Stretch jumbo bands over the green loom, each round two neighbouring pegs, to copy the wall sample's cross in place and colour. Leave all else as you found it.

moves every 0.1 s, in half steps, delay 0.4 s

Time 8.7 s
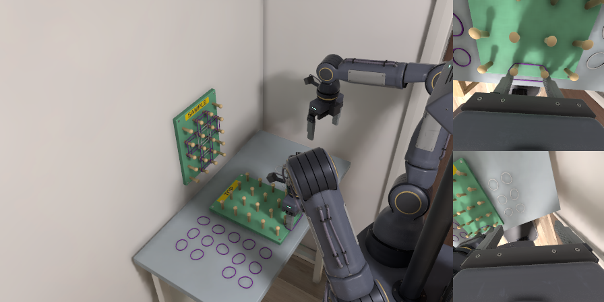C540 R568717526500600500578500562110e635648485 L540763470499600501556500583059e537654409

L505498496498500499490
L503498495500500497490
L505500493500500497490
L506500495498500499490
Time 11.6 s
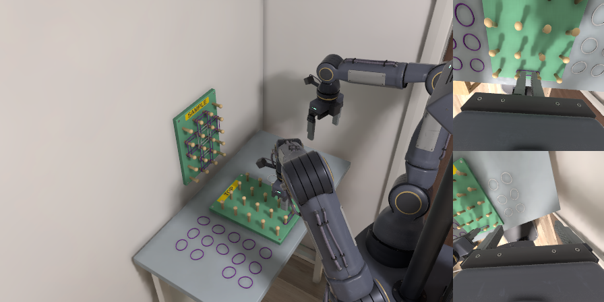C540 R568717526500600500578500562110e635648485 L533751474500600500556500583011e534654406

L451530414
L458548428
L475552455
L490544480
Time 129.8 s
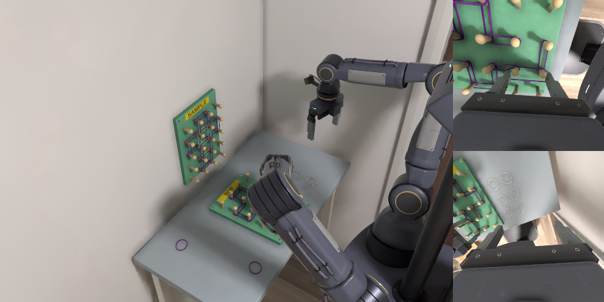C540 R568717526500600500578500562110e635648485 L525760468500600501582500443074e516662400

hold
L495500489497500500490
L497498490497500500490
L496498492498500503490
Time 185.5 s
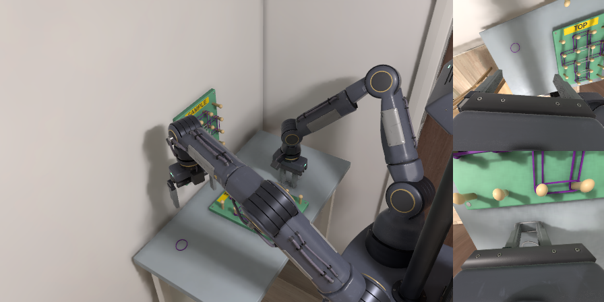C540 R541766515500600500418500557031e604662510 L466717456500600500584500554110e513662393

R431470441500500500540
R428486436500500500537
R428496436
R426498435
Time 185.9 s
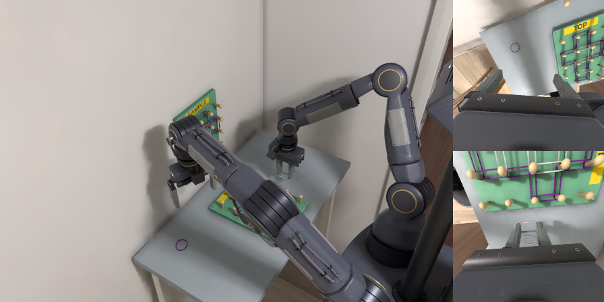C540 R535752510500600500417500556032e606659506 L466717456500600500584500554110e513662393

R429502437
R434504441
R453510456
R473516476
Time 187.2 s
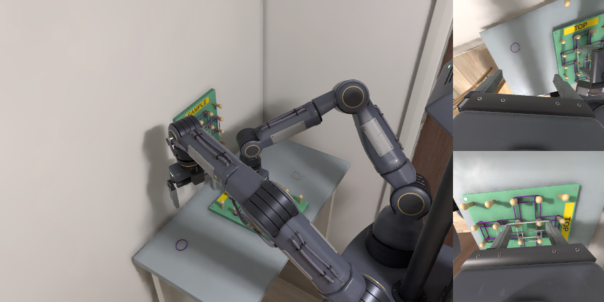C540 R506752486500600500417500556072e578667500 L465717455500600500584500554110e513662393

R518506523
R517498524
R515498520
hold
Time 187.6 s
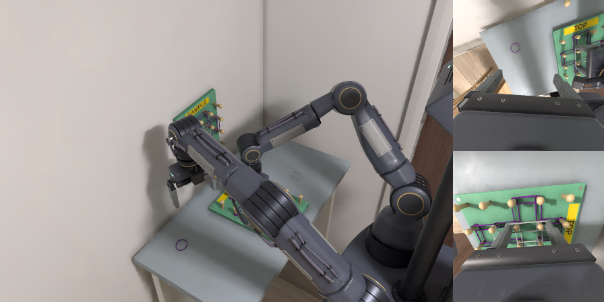C540 R506759486500600500417500556072e577668501 L465717455500600500584500554110e513662393

R507498510501502498490
R507498510501502498490
R507500510503500500490
hold
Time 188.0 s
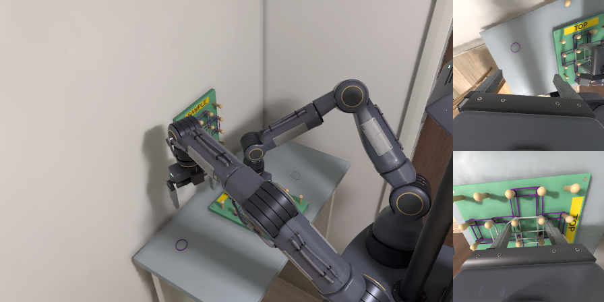C540 R508759489499600499417500556073e579668502 L465717455500600500584500554110e513662393

R507498510504502498490
R506498509502502497490
R506498509501500498490
R507500507
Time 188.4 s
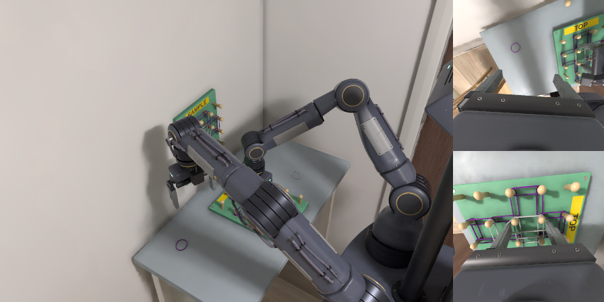C540 R509759489499600499417500556062e580668503 L465717455500600500584500554110e513662393

R507498507503500500490
R505498506503500500490
R505500506501502498490
hold
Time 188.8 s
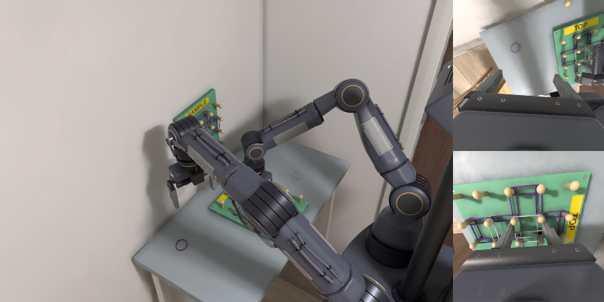C540 R509759490499600499417500556051e580668503 L465717455500600500584500554110e513662393

R505498503501500498490
R505498503503500500490
R504498505503500500490
R504498505501500498490
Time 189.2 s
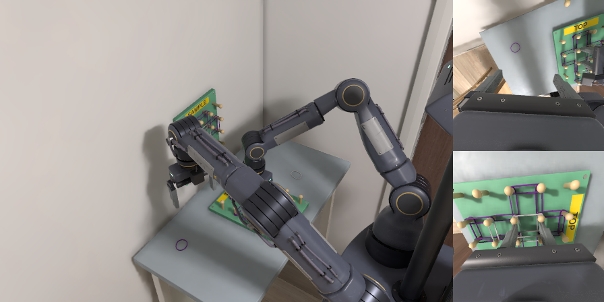C540 R509759490499600499417500556040e580668503 L465717455500600500584500554110e513662393

R505500503501500498490
R505500503503500500490
R504498505503500500490
hold
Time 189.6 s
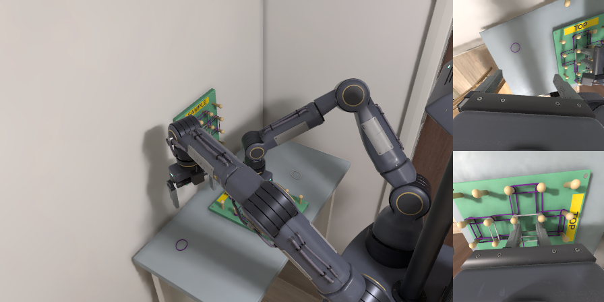C540 R509759490499600499417500556030e580668503 L465717455500600500584500554110e513662393

R505498503501502498490
hold
hold
hold
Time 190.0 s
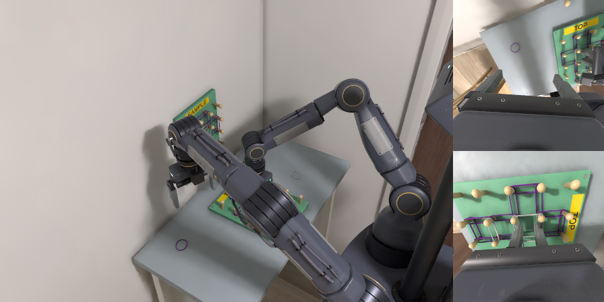C540 R509759490499600500417500556020e580668503 L465717455500600500584500554110e513662393

R501498498
R496496492
R492494484500500500505e488508499
R488492479
R486492478
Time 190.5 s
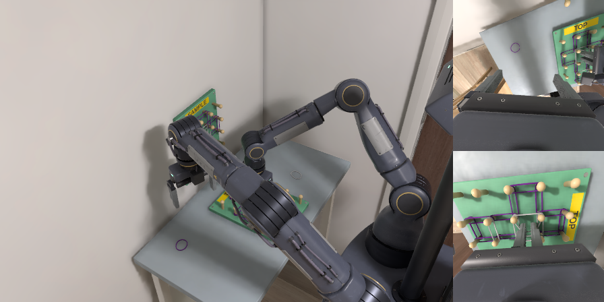C540 R509759490500600500417500556009e580668503 L465717455500600500584500554110e513662393

R484494474
R486484478
R493466485500500500496
R499466492
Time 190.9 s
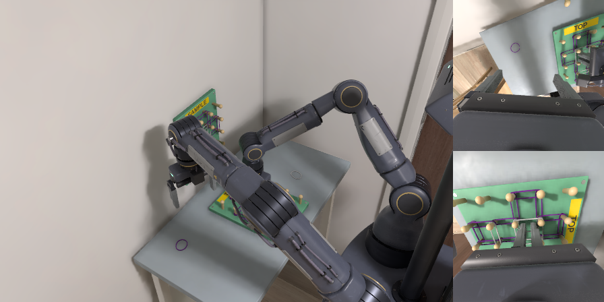C540 R507758488500600499417500556009e578668502 L465717455500600500584500554110e513662393

R501482496
hold
R500498500
hold
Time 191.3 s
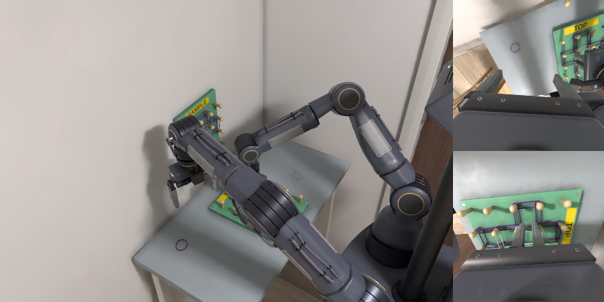C540 R504754483500600500418500557014e576668500 L465717455500600500584500554110e513662393

hold
hold
R513488506500504500500
R526474516500510500500
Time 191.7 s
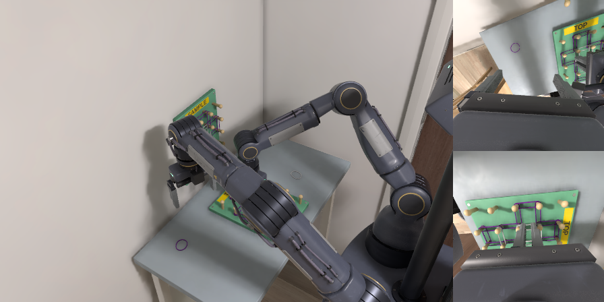C540 R504752483500600500417500556010e576668499 L465717455500600500584500554110e513662393

R544454529500512500500
R558438539500512500540
R565430544500512500540
R565432544500512500540
R567430548500512500540
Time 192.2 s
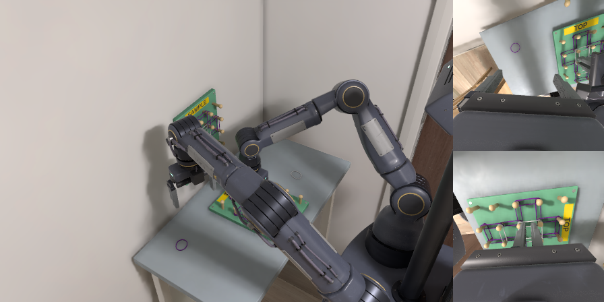C540 R506750485500600500419500559010e579666499 L465717455500600500584500554110e513662393

R566430545501512498540
R566430545501512498540
R560434540500512500540
R548450532500512500540
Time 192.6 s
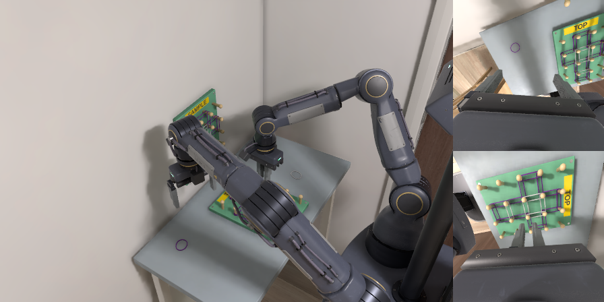C540 R519736494499600500425500566022e595658500 L466717455500600500584500554110e513662393

R534466522500512500537
R516482512
hold
hold
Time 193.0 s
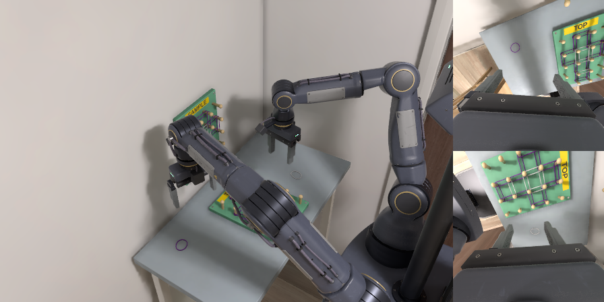C540 R532721503499600500431500573073e611653498 L466717455500600500584500554110e513662393

hold
hold
hold
R501500496
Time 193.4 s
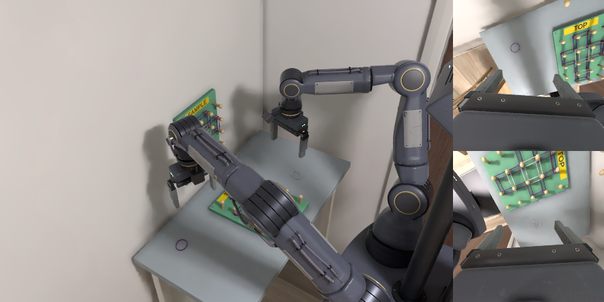C540 R537717506499600500435500576110e615652496 L465717456500600500584500554110e513662394

hold
hold
hold
hold
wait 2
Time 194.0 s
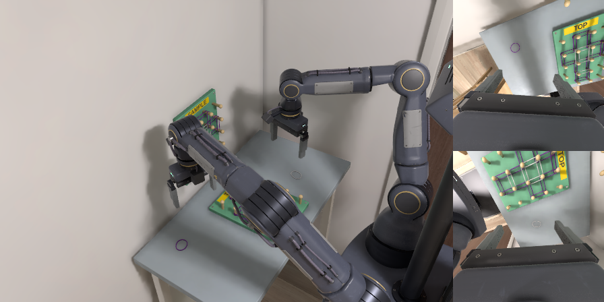C540 R537717506499600500435500576110e615652496 L466717456500600500584500554110e513662393

hold
hold
hold
hold
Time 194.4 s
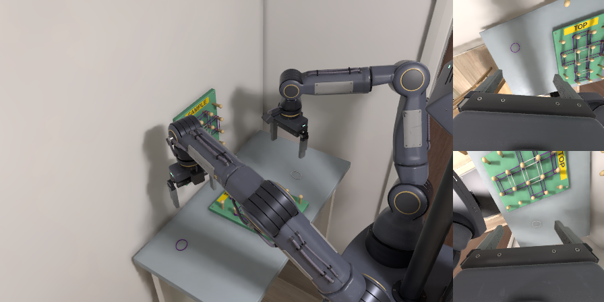C540 R536717506499600500435500576110e615652496 L466717456500600500584500554110e513662393

hold
hold
hold
hold
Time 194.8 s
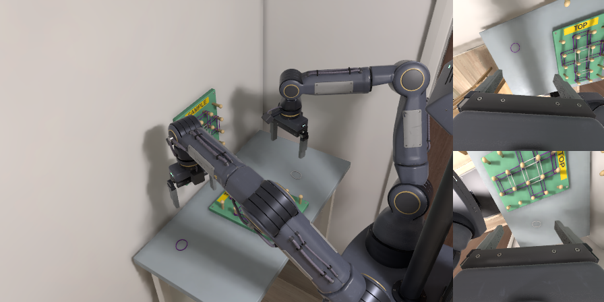C540 R536717506499600500435500576110e615652496 L466717456500600500584500554110e513662393

done
